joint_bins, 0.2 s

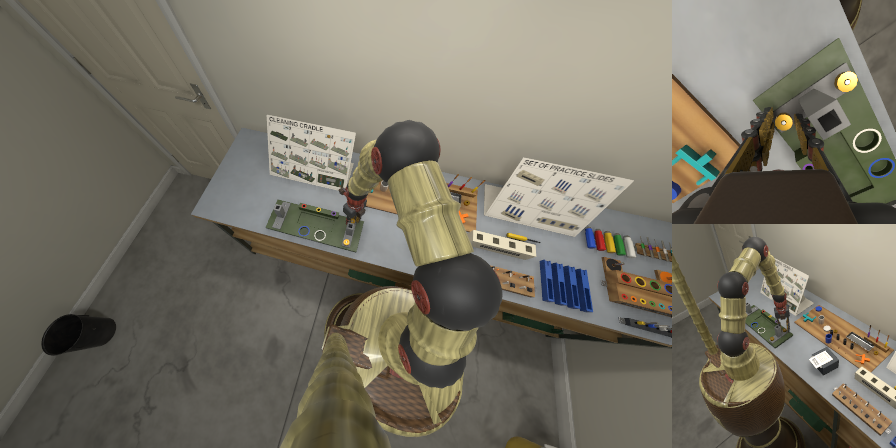R joints -32 28 43 90 0 19 153, 462 269 49, 0 0 -100, -86 50 0, 34. Torso joints 409. Base. Camera 33 214 1016, 37 12 -92, 31 -95 0

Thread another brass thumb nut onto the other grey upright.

129 124 127 130 128 131 125 66 128 128 128 128
